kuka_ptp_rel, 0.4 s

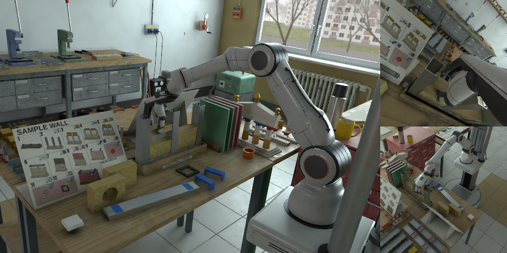R joints 6 38 79 -8 30 -8, 827 -64 196, 0 -1 -100, 99 -10 0, 40, tips 21 35 176, 34 97 178, 9 97 177, -15 61 79, -31 59 72. Torso joints 524. Base. Camera -141 936 759, 56 -74 -36, -77 -63 9

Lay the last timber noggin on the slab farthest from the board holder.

PTP_REL {A1 0.02, A2 2.93, A3 1.39, A4 1.17, A5 -5.03, A6 1.46}
GRIP(25.0)
